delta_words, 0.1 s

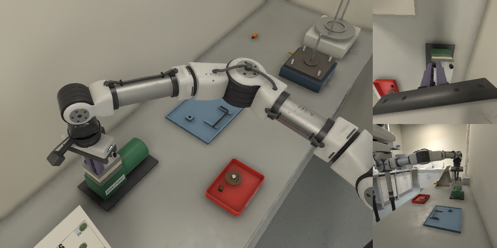R -203 721 485, 1 100 0, -92 1 38, 9. Base. Camera 866, 2 75 66, 100 -3 0

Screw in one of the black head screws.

R left 1 near 1 cw 32 close 8 B500500500
